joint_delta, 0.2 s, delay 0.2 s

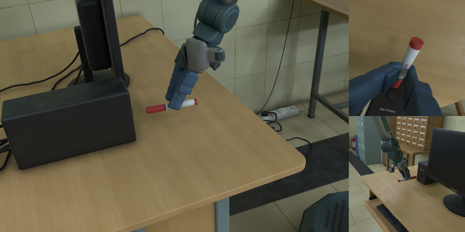R joints -30 54 104 -47 -12 33, 577 355 813, 35 38 -86, -72 69 1, 12. Torso joints 227. Camera 168 1104 1312, 41 -74 -53, -89 -44 -7

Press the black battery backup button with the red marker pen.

R500544486566491431488
